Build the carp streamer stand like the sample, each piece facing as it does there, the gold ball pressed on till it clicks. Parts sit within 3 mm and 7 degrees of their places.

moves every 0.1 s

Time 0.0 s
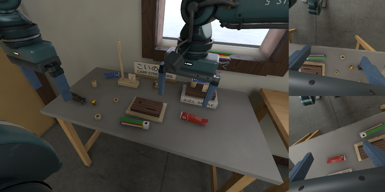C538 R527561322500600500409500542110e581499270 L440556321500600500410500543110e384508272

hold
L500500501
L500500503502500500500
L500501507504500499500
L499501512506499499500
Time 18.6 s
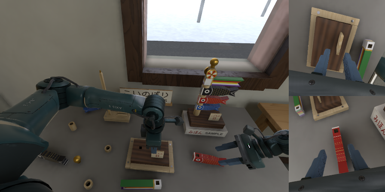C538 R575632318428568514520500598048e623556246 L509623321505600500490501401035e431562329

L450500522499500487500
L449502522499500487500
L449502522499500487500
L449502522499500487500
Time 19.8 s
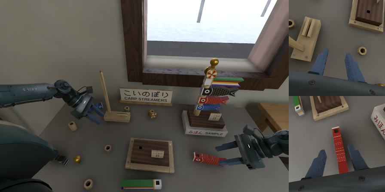C538 R575632318428568514520500598048e623556246 L449625359562578494491500400038e388548300

L489501549499500488500e527523529
L492501543499500490500e532522531
L494500535500500492500
L496501525500499495500
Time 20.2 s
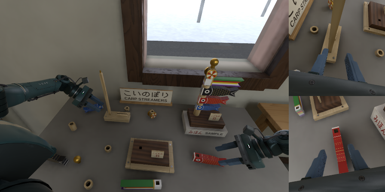C539 R575632318428568514520500598048e623556246 L445625378575566493490500400038e401558313

L497500515500499497500
L499500506500500499500
hold
hold
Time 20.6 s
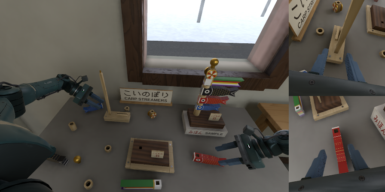C538 R575632318428568514520500598048e623556246 L445625382576564493491500400038e406561316

hold
L506502499
L513505497
L520508496
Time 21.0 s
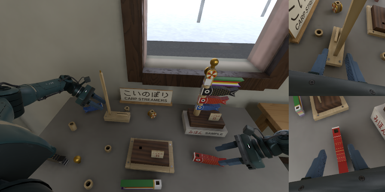C538 R575632318428568514520500598048e623556246 L448627381576564493491500400038e406561316

L523510496500501500500
L520509496
L515507498
L508504499
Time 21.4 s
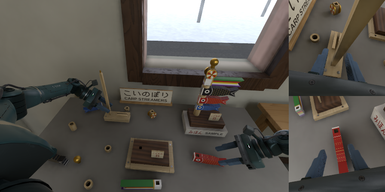C538 R575632318428568514520500598048e623556246 L456630380576564492490500401038e407563316

hold
hold
L499499500500500500462
hold
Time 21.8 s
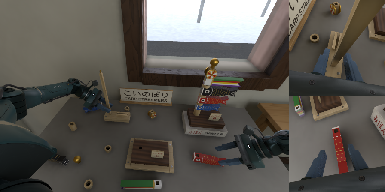C538 R575632318428568514520500598048e623556246 L456630380576564492490500400028e407563316

L500500500
hold
hold
hold
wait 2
